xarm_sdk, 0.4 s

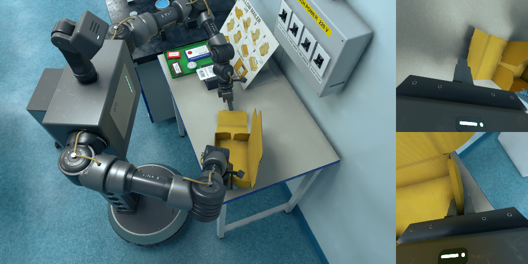R 537 -124 908, 46 0 -89, 2 -100 1, 9. L 506 264 920, 22 -33 -92, 3 -94 34, 0. Base. Camera 484 -594 2121, -9 51 -86, 99 9 -5
right.set_servo_cartesian([537.2, -123.9, 907.8, 179.5, -27.2, 1.4])
right.set_gripper_position(73)
left.set_servo_cartesian([506.4, 263.8, 920.5, 159.5, -11.2, 5.7])
left.set_gripper_position(0)
base.move(0.0, 0.0, 0.0)

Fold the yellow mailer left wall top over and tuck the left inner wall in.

right.set_servo_cartesian([539.4, -124.3, 894.2, 179.4, -30.0, 1.4])
right.set_gripper_position(65)
left.set_servo_cartesian([509.1, 244.6, 937.3, 140.9, -9.4, 9.0])
left.set_gripper_position(9)
